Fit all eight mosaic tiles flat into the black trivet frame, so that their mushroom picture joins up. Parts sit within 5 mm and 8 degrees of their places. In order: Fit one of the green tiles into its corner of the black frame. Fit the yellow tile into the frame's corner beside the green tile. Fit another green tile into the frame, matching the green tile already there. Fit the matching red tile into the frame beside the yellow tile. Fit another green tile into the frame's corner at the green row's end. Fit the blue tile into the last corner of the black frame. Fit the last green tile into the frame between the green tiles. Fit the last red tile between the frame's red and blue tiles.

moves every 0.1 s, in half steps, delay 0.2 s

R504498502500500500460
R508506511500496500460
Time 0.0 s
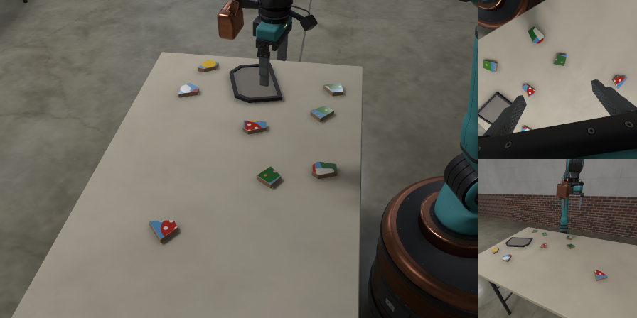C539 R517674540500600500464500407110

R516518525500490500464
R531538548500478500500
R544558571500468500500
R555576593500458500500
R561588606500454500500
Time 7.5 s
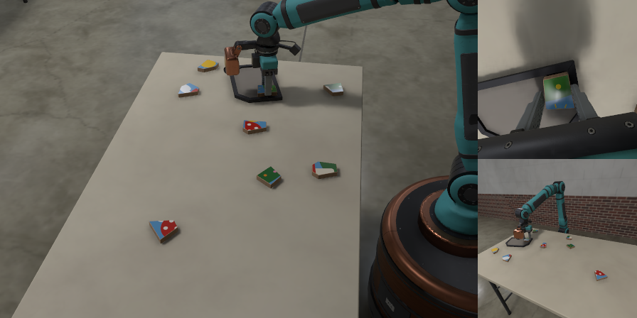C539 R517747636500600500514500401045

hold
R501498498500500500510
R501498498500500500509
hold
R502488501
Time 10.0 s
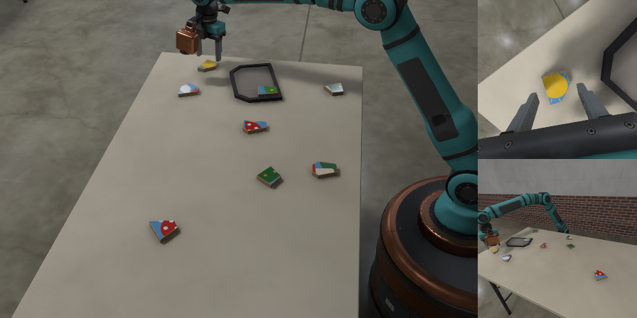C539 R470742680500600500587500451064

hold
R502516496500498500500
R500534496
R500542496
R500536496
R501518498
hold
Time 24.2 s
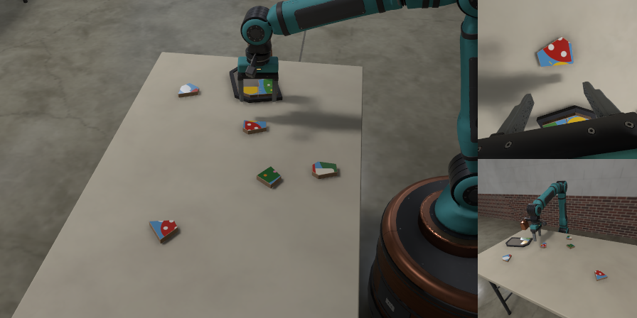C539 R509737603500600501400500502082

R497518476
R502506492
hold
hold
hold
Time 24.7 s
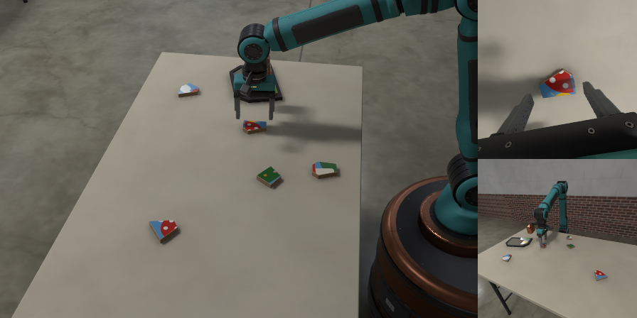C539 R507742592500600500400500506082

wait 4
R502514501
R502528501
R502538501
R503532499
R503520499
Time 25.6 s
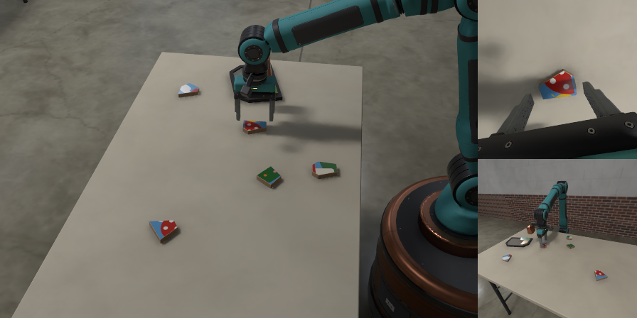C539 R507745592500600500400500506082

hold
R502500501
R502496501500500500477
hold
hold
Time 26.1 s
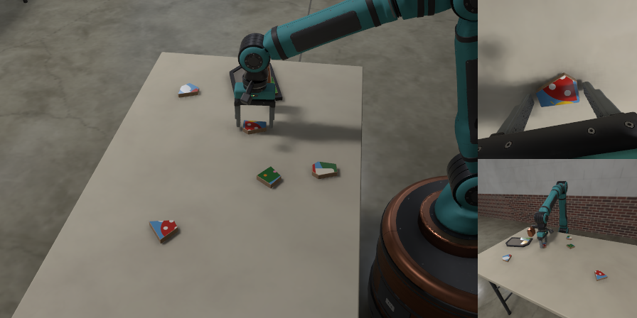C539 R507749592500600500400500506082

hold
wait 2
R502488501500500500490
R504476502500498500500
R502454508500488500500
R500440516500472500500
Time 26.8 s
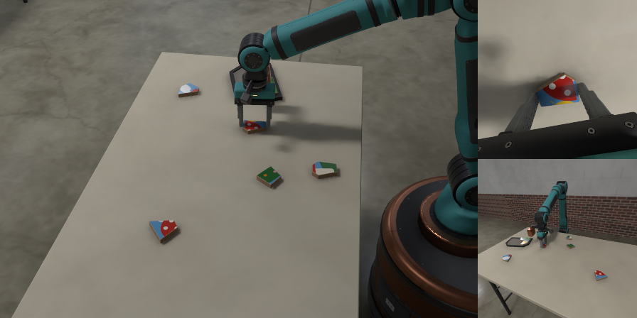C539 R507749592500600500400500506066

R497434530500450500500
R496442541500432500500
R496458550500416500500
R497472553500406500500
R495486556500402500500
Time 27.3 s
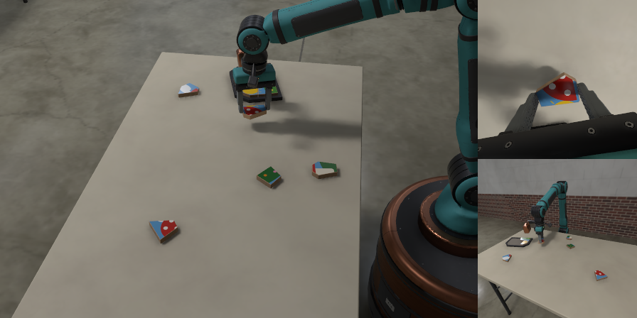C539 R507737597500600500403500475066

R495492556499402502500
R495496556499402502500
R497498557499402502500
R497496557502400501500
R497498557502400501500
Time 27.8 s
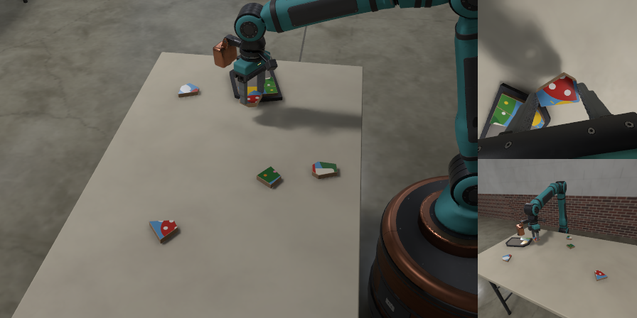C539 R506735609500600499443500418066

R495496556502400501500
R495498556500402500500
R495496556500402500500
R495498556500402500500
R495496556500402500500
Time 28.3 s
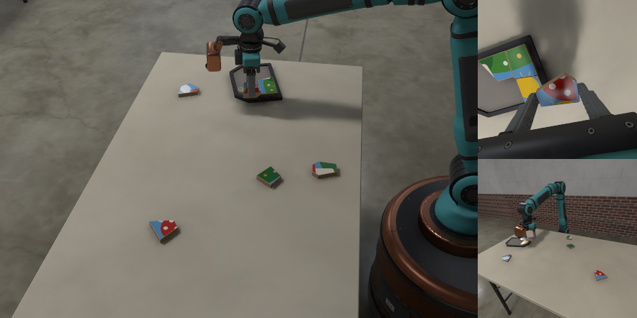C539 R504735621500600500513500401066

R495498556500402500500
R497496557500400500500
R495498556500400500500
R495500556500400500500
R496506554500402500500
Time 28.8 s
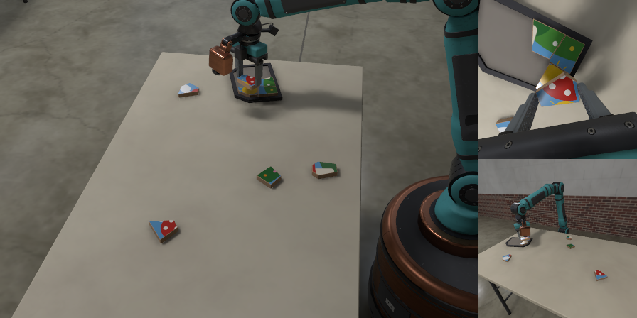C539 R503735633500600500576500435066

R496514550501412498500
R497520544500422500500
R498526533500440500500
R498528524500458500500
R500518513500476500500
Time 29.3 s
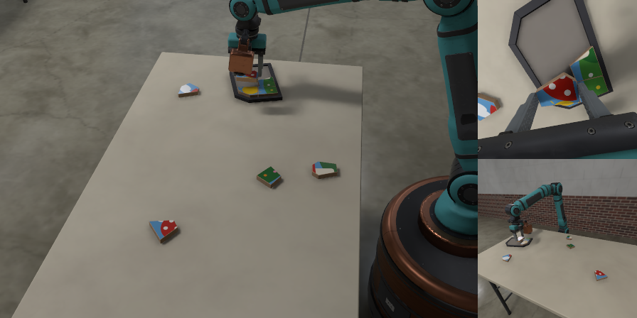C539 R502738644500600500600500495066

R500508504
hold
hold
hold
hold
hold
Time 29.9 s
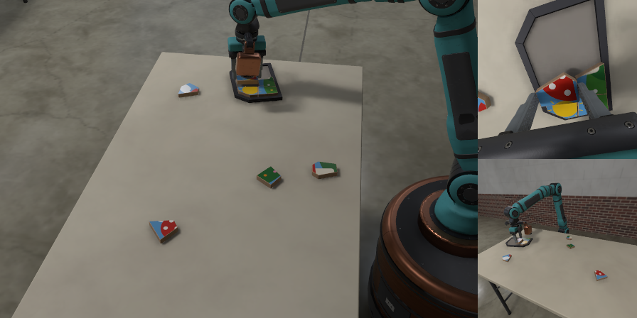C539 R502742646500600500599500510066

hold
R502496496
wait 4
R502500501
R502504501502498501500
R502508501
R501510498
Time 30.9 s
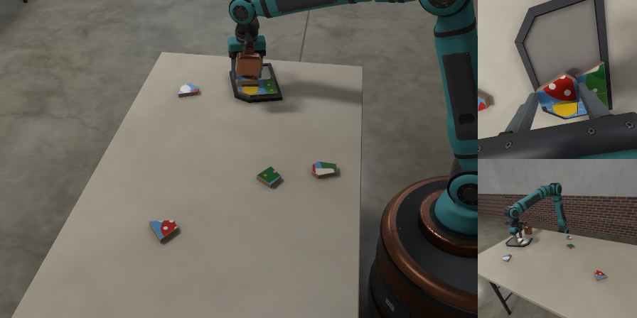C539 R502741646500600500600500510066

R503510499
R504510497
R505510498
R504508497
R502506496
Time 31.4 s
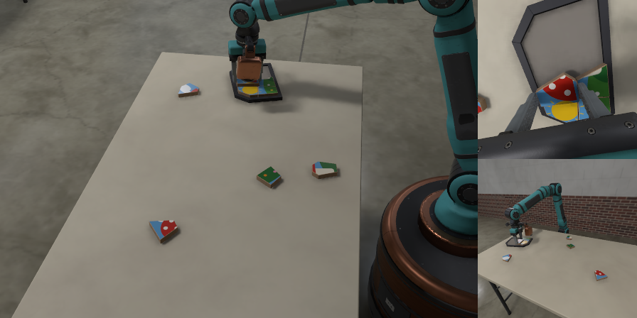C539 R502744646500600500599500511066

hold
R501500498
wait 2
R501498498
R501498498500500500510
R501498498500500500509
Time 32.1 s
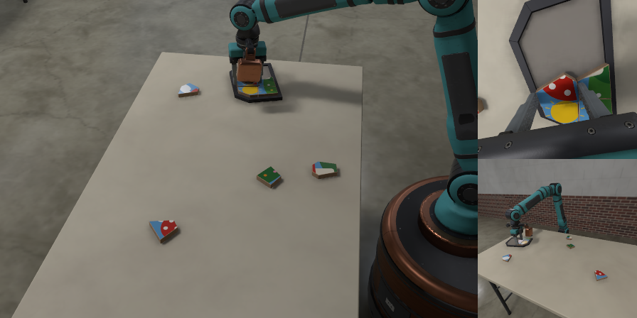C539 R502746646500600500599500511066

hold
hold
R503496499
R503488499
R502478496500500500490
R504462480500504500500
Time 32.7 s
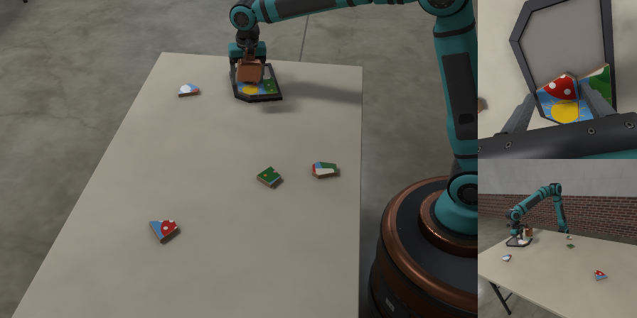C539 R502746646500600500599500511075

R508452456500508500500
R513450421500516500500
R517458391500522500500
R520470365500528500500
R522480353500530500500
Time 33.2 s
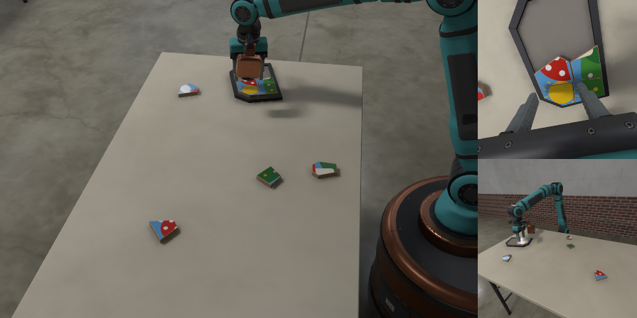C539 R503738637500600500600500505065

R525490348500532500500
R524494345497532501500
R525498343497532501500
R525498343497532501500
R524498345500532500500
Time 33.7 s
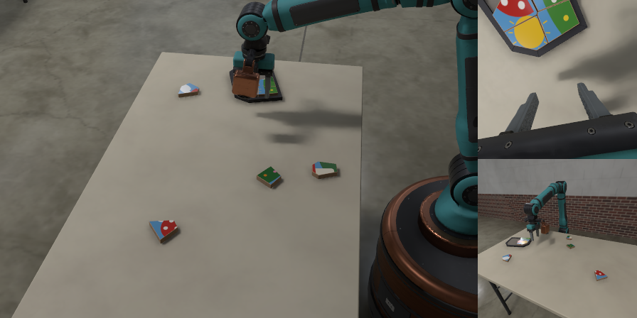C539 R507735610500600501599500485065

R526498346500532500500
R524498345498532499500
R526498346497532501500
R526502346497532501500
R525508348497532501500
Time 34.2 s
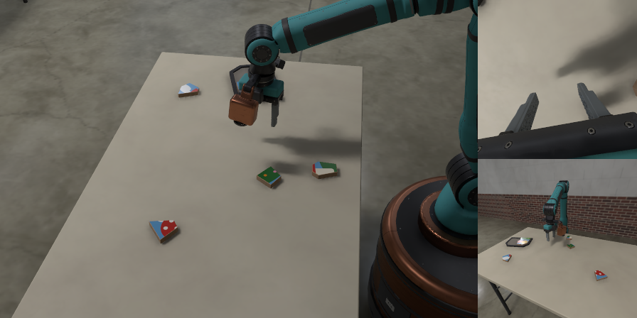C539 R511735577500600501593500462065

R523518360497530501500
R518526378498526499500
R515532408498520499500
R511534433498514499500
R508524464
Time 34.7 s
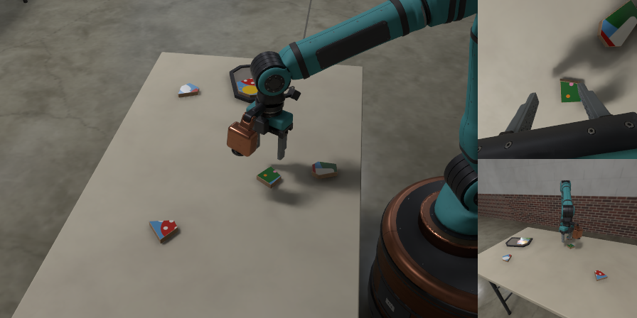C539 R516738544500600501581500441065

hold
R502500496499500502500
hold
hold
R502516501
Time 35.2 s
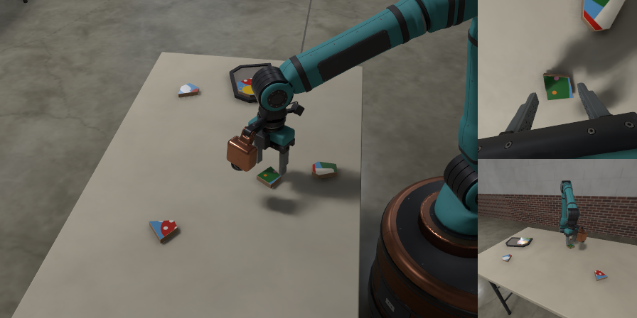C539 R517742537500600500578500437065

R503534499
R504542500
R504536500
R504520502
hold
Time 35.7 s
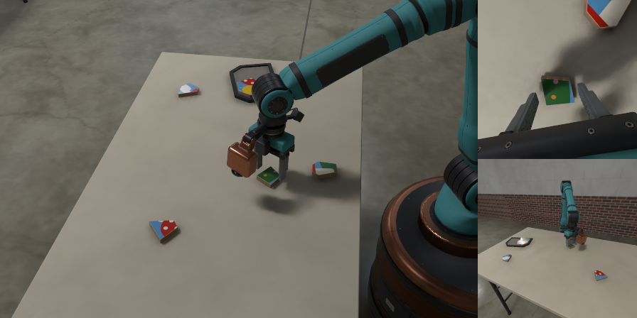C539 R517747537500600500578500437065

hold
R502496501500500500476
hold
hold
hold
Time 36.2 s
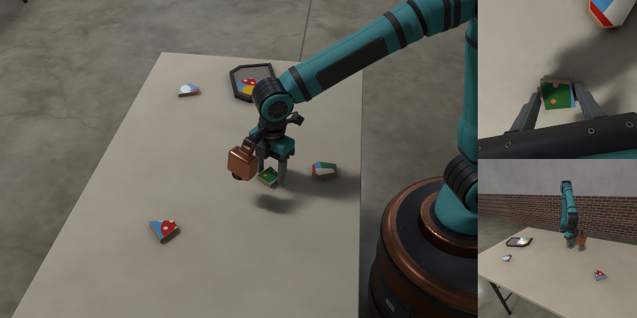C539 R517750537500600500578500437049

hold
hold
R502498501500500500490
hold
R501498503
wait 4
R504488502
R502476505
R501454523500510500500
R501436548500522500500
R499432586500542500500
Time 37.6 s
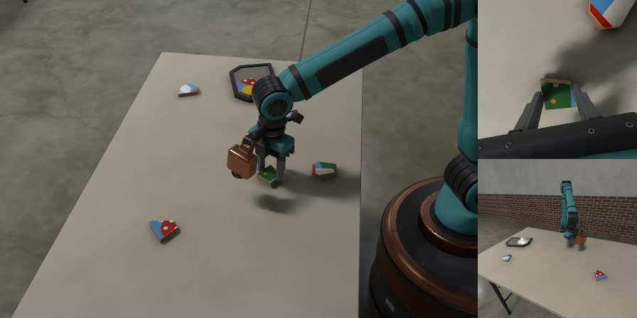C539 R517749537500600500578500437049

R499438620500556500500
R497454646500568500500
R495470661502576501500
R496484668502580501500
R497492671502580501500
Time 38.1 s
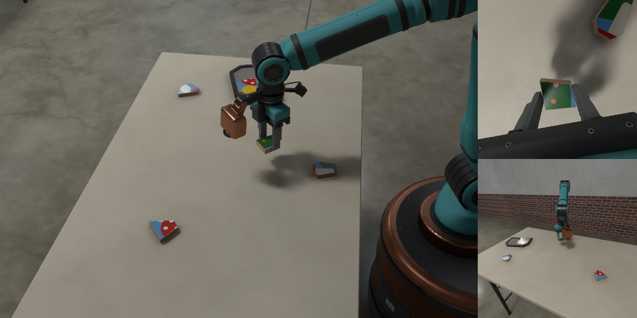C539 R517737555500600499556499417049

R498498674502580501500
R496498673503580499500
R496498673503582499500
R497498671503582499500
R497498671503582499500
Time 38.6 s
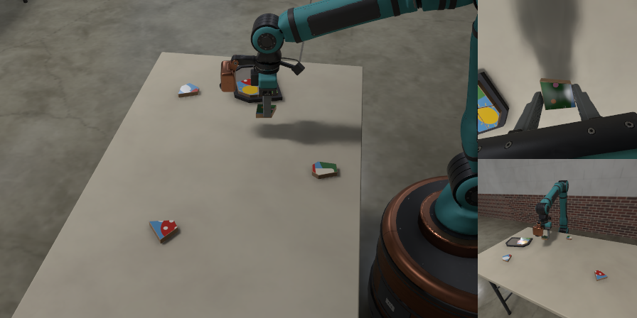C539 R516735594500600499495499400049

R497500671503580499500
R497500671503580499500
R494500672502580501500
R494502672502580501500
R493506669502580501500
